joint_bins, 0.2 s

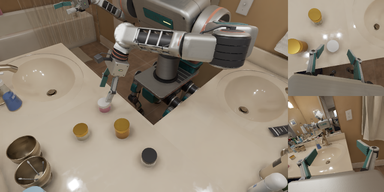R joints -15 33 65 138 -108 49 -24, 497 -543 225, 99 11 -7, 10 -99 -8, 144. L joints -47 147 73 115 -121 79 43, 628 112 96, 38 -13 -92, -33 -94 0, 92. Torso joints 136. Camera 887 592 627, -50 -47 -72, -73 69 6

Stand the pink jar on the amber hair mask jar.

128 128 128 128 128 128 128 255 113 129 126 122 116 123 130 162 128
